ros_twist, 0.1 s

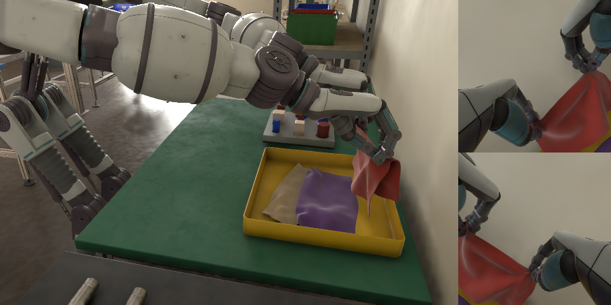R 965 -386 978, 45 0 -89, 88 16 44, 0, tips 21 67 148, 32 80 154, 6 67 151. L 964 -198 964, 46 0 -89, -88 15 -45, 0, tips 21 -47 154, 30 -63 155, 6 -60 154. Base. Camera 840 -1034 1303, -20 86 -47, 97 23 0

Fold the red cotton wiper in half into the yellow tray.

right_twist: {linear: {x: -0.001, y: 0.001, z: -0.036}, angular: {x: 0.00, y: 0.00, z: 0.00}}
right_gripper: {position: 0.000}
right_thumb: {thumb_x: 0.000, thumb_y: 0.000, thumb_z: 0.000}
right_index: {index_x: 0.000, index_y: 0.000, index_z: 0.000}
right_middle: {middle_x: 0.000, middle_y: 0.000, middle_z: 0.000}
left_twist: {linear: {x: 0.015, y: 0.003, z: -0.036}, angular: {x: 0.00, y: 0.00, z: 0.00}}
left_gripper: {position: 0.000}
left_thumb: {thumb_x: 0.000, thumb_y: 0.000, thumb_z: 0.000}
left_index: {index_x: 0.000, index_y: 0.000, index_z: 0.000}
left_middle: {middle_x: 0.000, middle_y: 0.000, middle_z: 0.000}
cmd_vel: {linear: {x: 0.000, y: 0.000}, angular: {z: 0.00}}
